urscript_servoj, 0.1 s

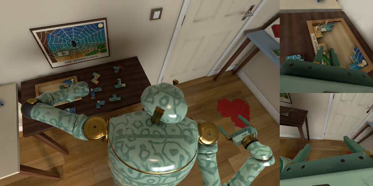R joints -49 6 104 140 -78 90 -95, 180 -445 250, 89 17 -43, 36 -85 40, 110. L joints 107 76 -125 117 78 -118 -6, 419 542 51, 10 76 -64, 99 -13 0, 21. Torso joints 235. Base. Camera -129 121 1035, 51 -9 -85, -1 -100 9
servoj([-0.8480, 0.0998, 1.8079, 2.4435, -1.3561, 1.5662, -1.6654]) # right
rq_move(0) # right
servoj([1.8717, 1.3322, -2.1832, 2.0465, 1.3539, -2.0638, -0.1062]) # left
rq_move(207) # left
set_torso([0.235])
set_base([0.000, 0.000, 0.0000])

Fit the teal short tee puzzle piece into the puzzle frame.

servoj([1.9169, 1.3283, -2.1510, 2.1216, 1.4408, -2.1720, -0.0778]) # left
set_base([0.000, 0.000, 0.0001])
